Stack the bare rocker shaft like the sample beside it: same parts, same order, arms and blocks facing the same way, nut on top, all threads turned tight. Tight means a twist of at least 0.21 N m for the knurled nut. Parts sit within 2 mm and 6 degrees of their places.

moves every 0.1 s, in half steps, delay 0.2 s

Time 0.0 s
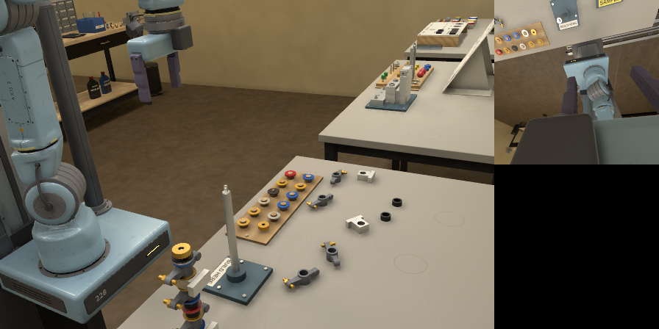C525 R463555447501600500452500412072e386516470

hold
B500505500
B500516500
B500531500
B501544500
B501551500
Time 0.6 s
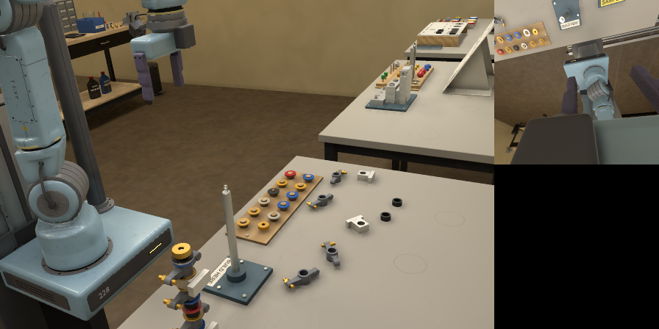C525 R465555450501600500452501412072e387516472

B500554501
B500549501
B501540500
B501527500
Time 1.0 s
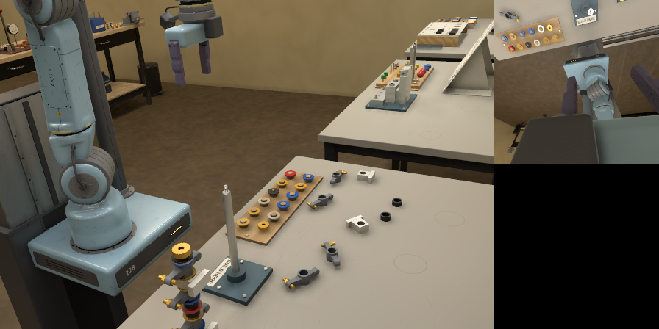C525 R476555470501600500452500412072e397516490

B500512500
hold
hold
hold
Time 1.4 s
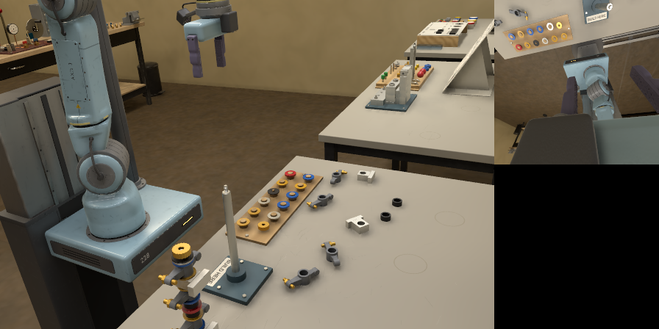C525 R481555479501600500452500412072e404516502

hold
hold
R505516505500508498500
R513534509497518495470
R518548512494526493500
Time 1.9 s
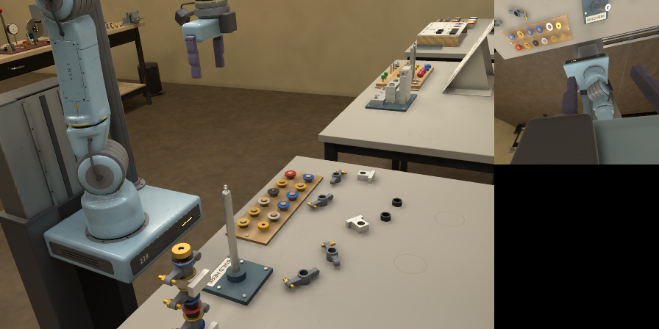C525 R481555478501600500452500412072e403516501

R520556515494530493500
R523558517494534491500
R522556515492536492500
R520554514490534492500
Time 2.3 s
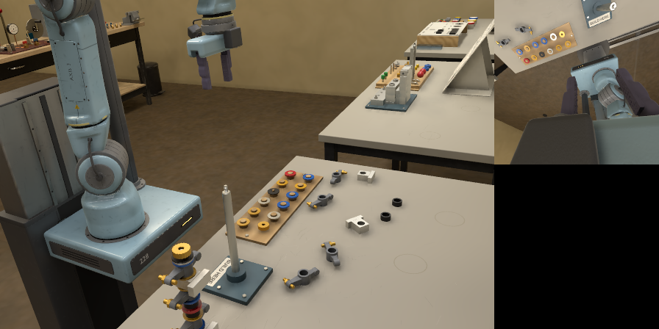C525 R484565481505600496437500422047e403516502

R522554513490534492500
R520552514490536494500
R518548512490534494500
R518548512490534494500
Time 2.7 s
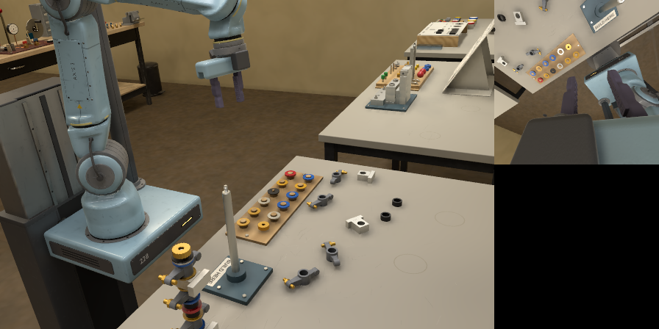C525 R489577484509599488419500441042e406516503

R518548512490536494500
R518548512489536497500
R517548510489534497500
R518548512489534497500
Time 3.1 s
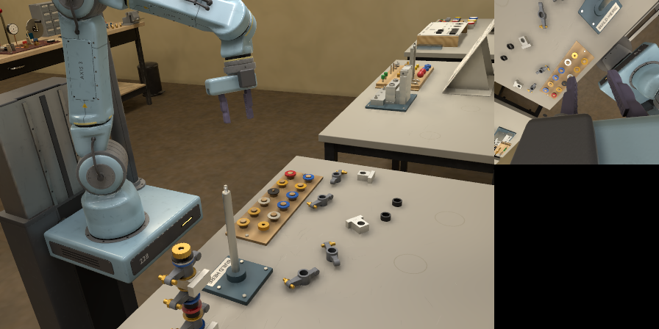C525 R493588487508597479406500465042e411517504

R516546513489534499500
R516544513487534499500
R515546511487536499500
R515546511490534501500
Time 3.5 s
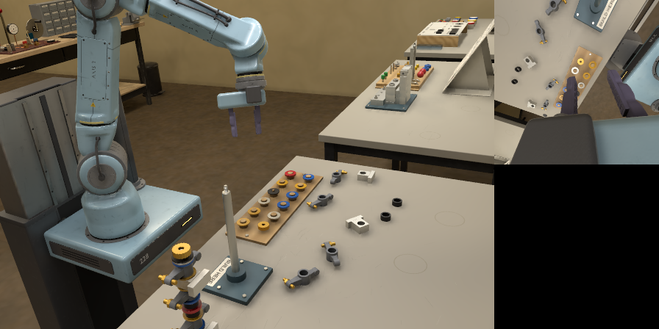C525 R497598489503595469400500490042e421518508

R515546511490534501500
R514544513488534501500
R514544513488534503500
R514546513491534504500
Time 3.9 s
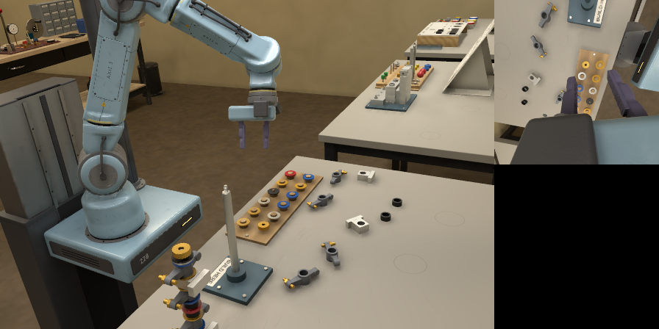C525 R501608492493592461401500517042e433522512

R514546513491534504500
R514548515489534505500
R516548514489534505500
R516548515491534504500
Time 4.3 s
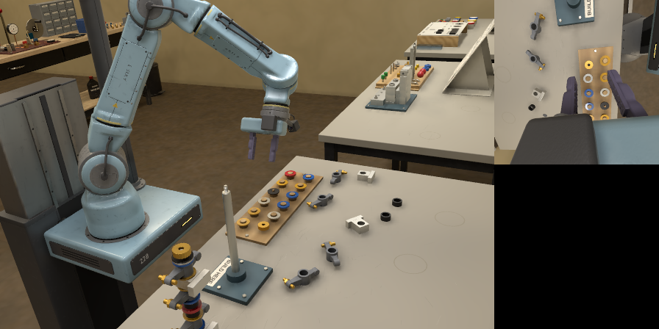C525 R504618495480588458409500542042e446528518

R514548515491534506500
R514550515492534508500
R515552517494534508500
R515552517494534508500
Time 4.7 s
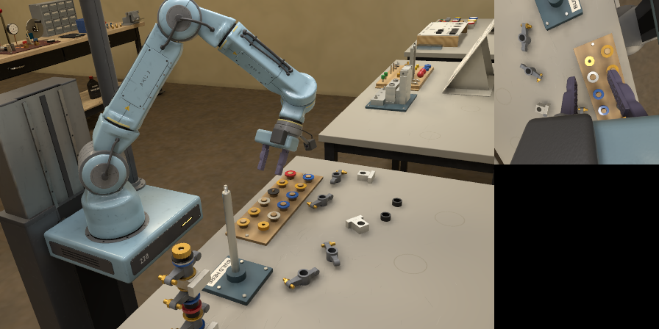C525 R507629498465584458423500564042e460538524

R513554517494534508500
R512560515494534508500
R510560514494534508500
R503556512496530509500
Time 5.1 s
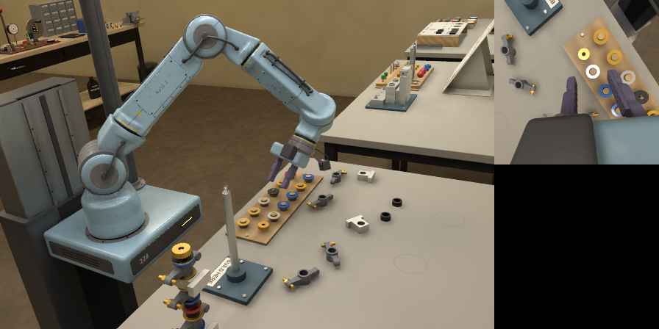C525 R510641502450579465443500582042e472551527

R498550509498524507500
R497530505
R500510502500504502500
hold
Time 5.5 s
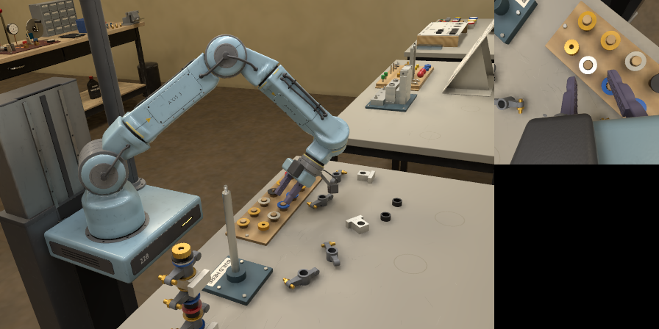C525 R511653505438575475463500593042e482562528

R500500498500500500500
hold
R496502499
R486516493500498498500
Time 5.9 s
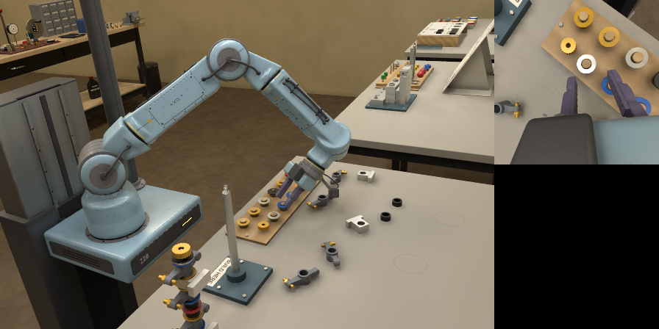C525 R511654505437574476464500593042e483564528

R474532486
R470534487
R475530490
R483520496
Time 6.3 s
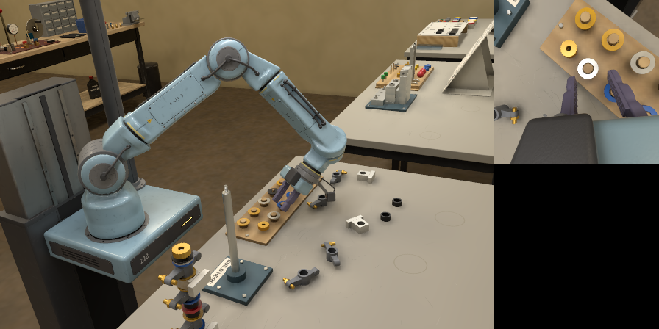C525 R508657503438575475464501593042e483564528

R492510500
hold
hold
R500500500500500500483
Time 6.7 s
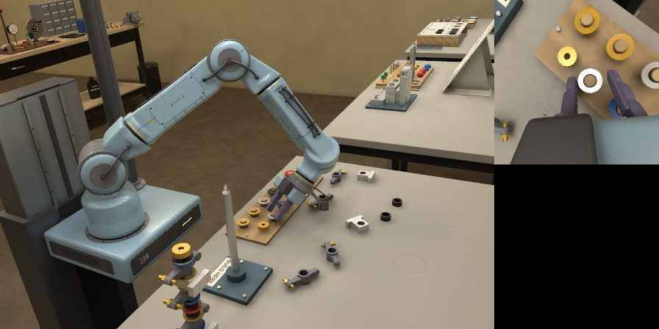C525 R504662502438575475463501593042e483564528

hold
hold
hold
hold
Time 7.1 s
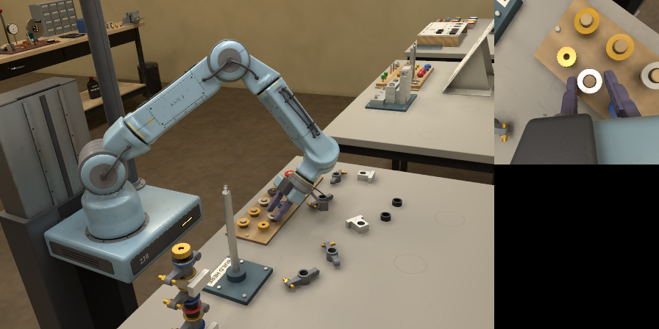C525 R504662502438575475463501593034e483564528

hold
R500484500
R498464499
R493442487500496500500
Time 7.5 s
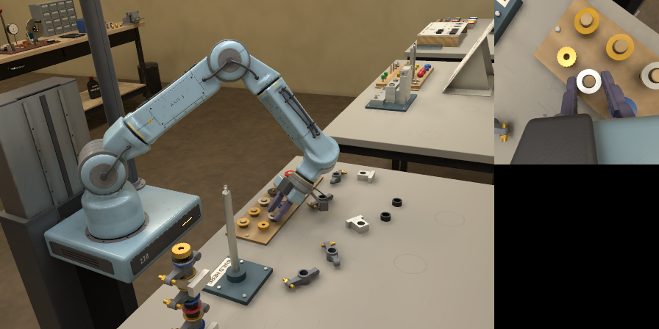C525 R504662502438575475463501593034e483564528

R489426472500492500500
R481422451500488500500
R476424438500484500500
R472424431498480500500
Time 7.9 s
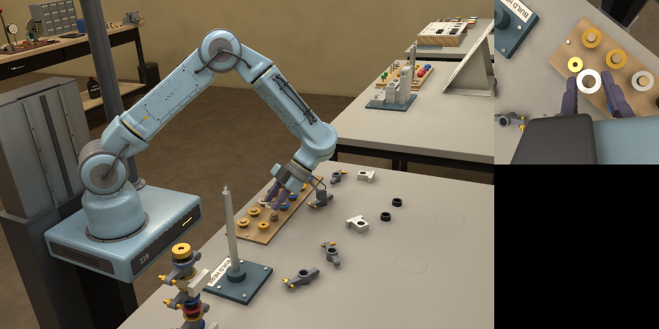C525 R503651499439575474461500592034e477556527

R473426433498480500500
R475426432500480502500
R475424432500478502500
R473424433498478500500
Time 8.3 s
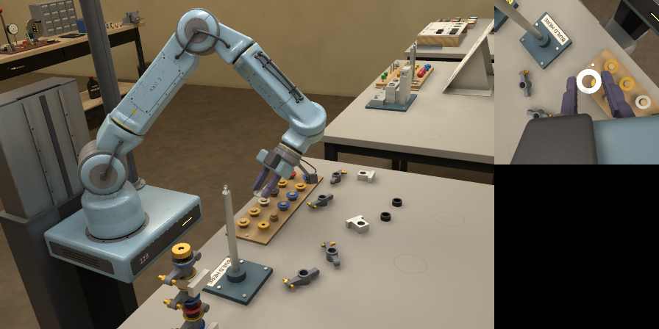C525 R497634485444575465448501586034e467544522

R475426432498478500500
R474430430500480500500
R473432426500480500500
R472440422498480500500
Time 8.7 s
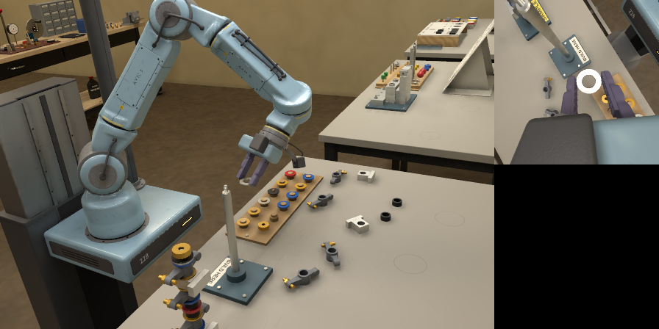C525 R491618470450575457435500576034e455533516

R474454422498482500500
R478476431498488500500
R482498447500492500500
R491506473
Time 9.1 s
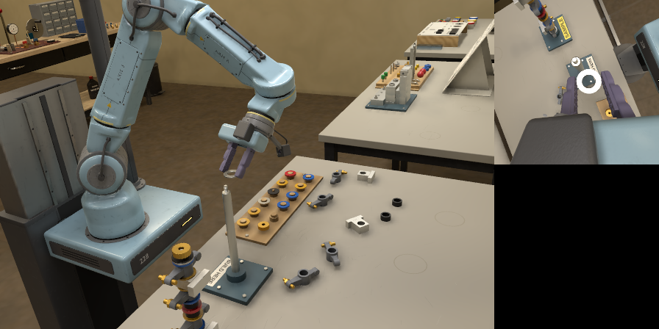C525 R485605453457575450425501566034e444526509

R496502493500498500500
hold
hold
R502516501
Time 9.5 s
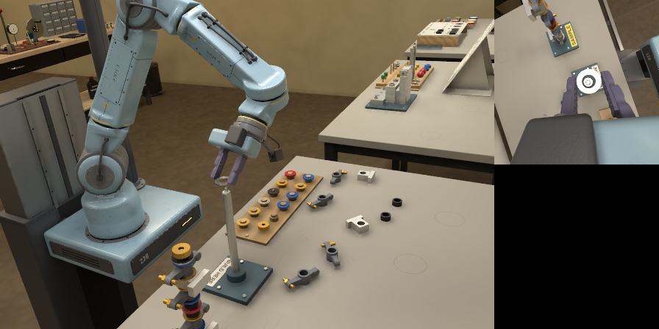C525 R482605446459575448422500563034e443526507

R505530503
R504530501
R500520500
R498514500
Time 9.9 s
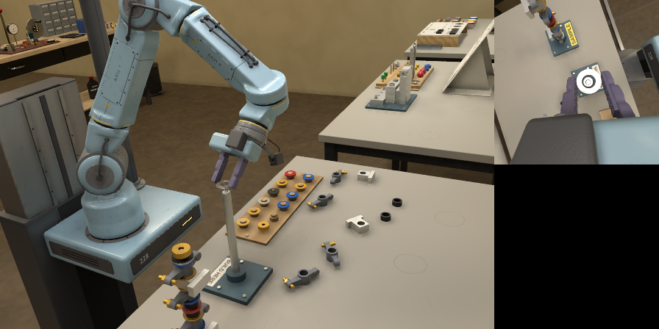C525 R483608446459575448422500563034e445527507

R502512500
R502508500
hold
hold
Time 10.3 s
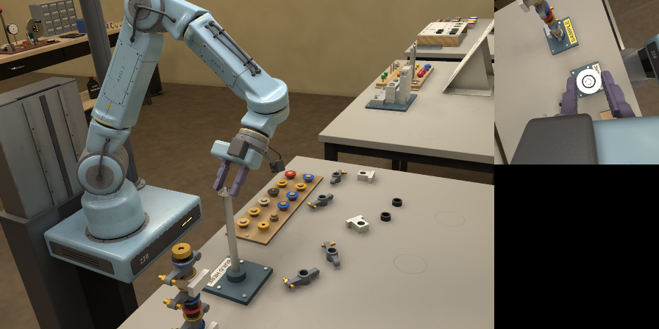C525 R483612446459575448422500562034e447528507

R500518500
R500538500
R500560500
R500574500
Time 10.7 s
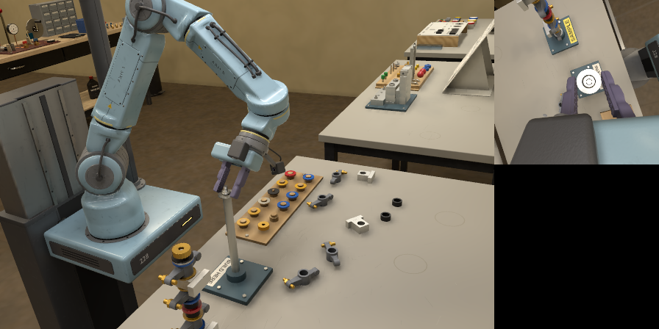C525 R483613446459575448422501563034e448528507

R500580500500500500500
R500580500
R500578500
R500580500
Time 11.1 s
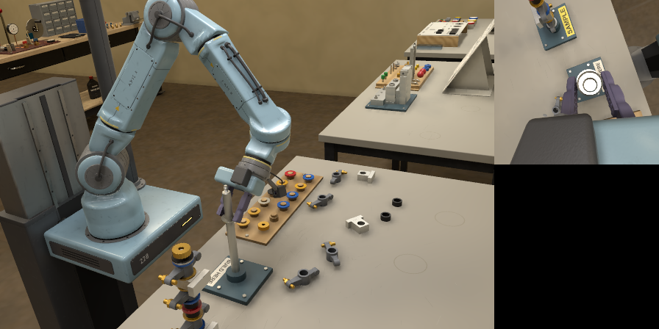C525 R483629446458574447422501563034e458534507

R500580500
R500580500
R500570500
R500554500
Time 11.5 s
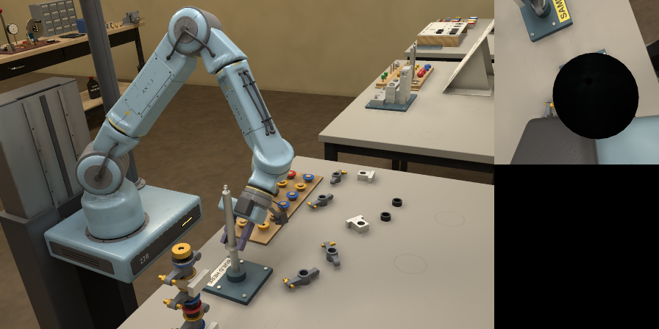C525 R483646446458574447422501563033e469544507

R500532500
R502514500500500500510e507508494
R502502500500500500509e500500492
R503500497
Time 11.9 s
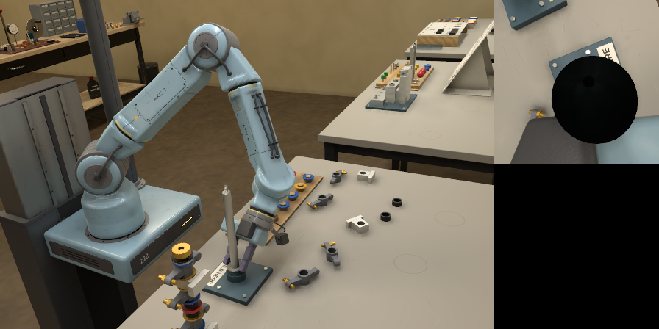C525 R483658446459574447422501562033e477552507

hold
hold
hold
hold
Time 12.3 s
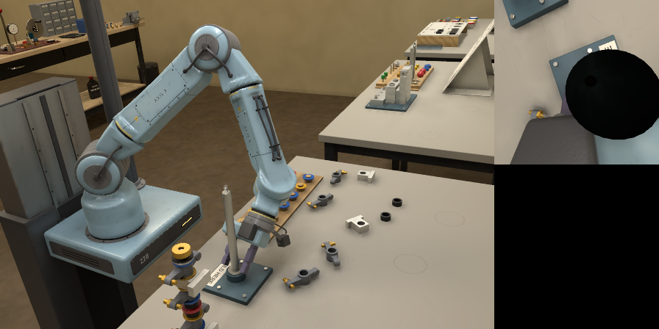C525 R484659445459574447422501562042e477552506

hold
R506488507
R515476517
R526466529
R539464533500504500492
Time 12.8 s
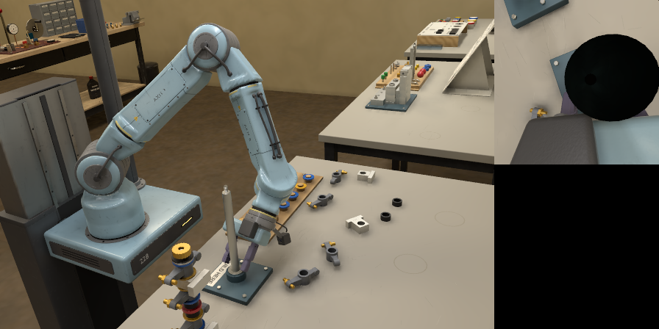C525 R485657447459574447422501562042e477552506

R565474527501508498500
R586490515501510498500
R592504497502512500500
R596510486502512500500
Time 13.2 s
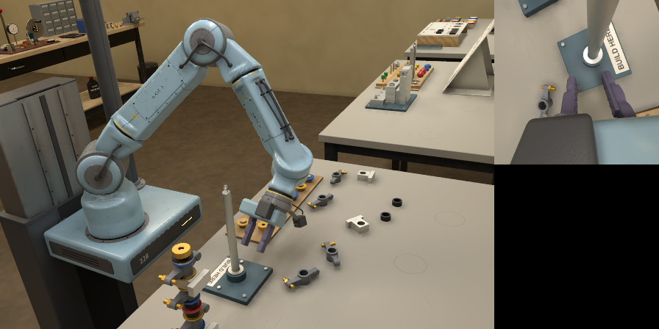C525 R496650453458575450424501565034e475549509

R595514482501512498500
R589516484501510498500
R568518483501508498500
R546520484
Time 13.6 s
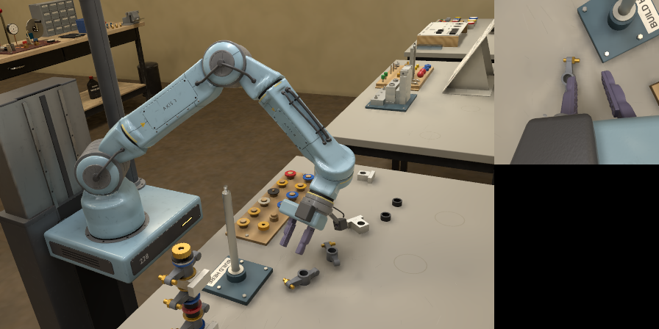C525 R517652450454576455431501572034e484561505

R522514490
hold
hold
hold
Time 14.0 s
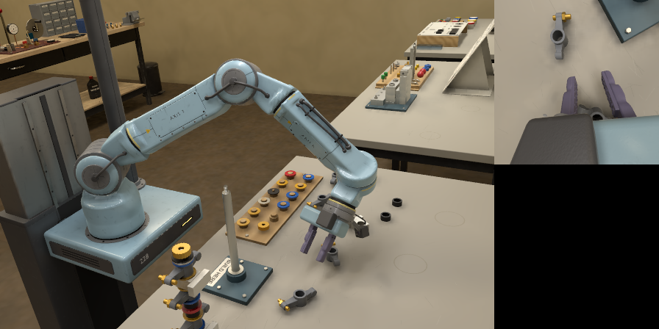C525 R525655448453577456433501574034e490571501

hold
R496498483500502500500
R493498463
R491498438500504500500
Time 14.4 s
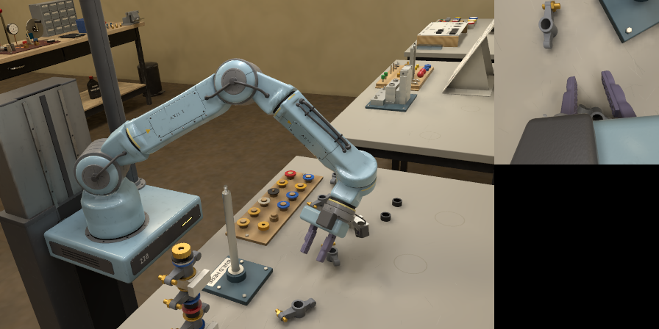C525 R525655448453577456433501574034e490571501

R487496423500504500500
R484500428500504500500e496506452
R487504448e496506462
R491504473
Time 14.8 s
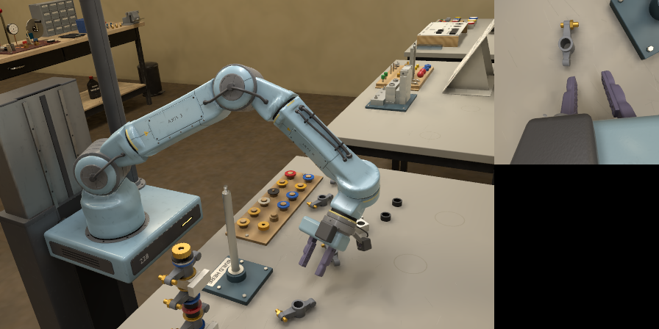C525 R523654434452577458435501576034e490572494

hold
hold
hold
R500500492
R498498484500502500500
